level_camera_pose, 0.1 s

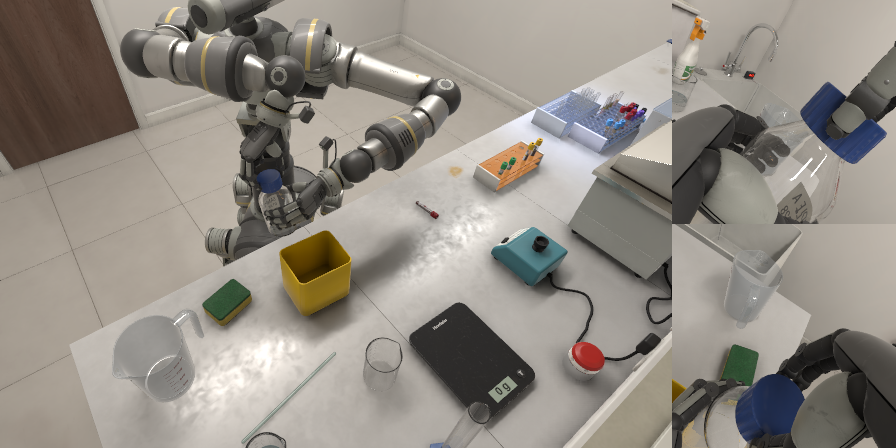R -127 574 651, 19 98 -8, -83 12 -54, 38, tips 13 13 104, 20 65 105, 4 63 105, -8 33 52, -17 33 47. L -124 638 648, -96 27 4, 6 6 100, 57, tips 13 -6 104, 18 -75 105, 3 -76 105, -11 -77 102, -24 -80 90. Camera 857, 1 74 68, 100 -2 0
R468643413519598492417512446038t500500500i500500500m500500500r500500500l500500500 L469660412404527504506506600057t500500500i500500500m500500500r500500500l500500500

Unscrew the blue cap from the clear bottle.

R468643413519598493424510436023t504541484i498476494m500480493r500500498l500500499 L469660412404528508509505599042t502455487i500528496m500515497r500508500l501502501
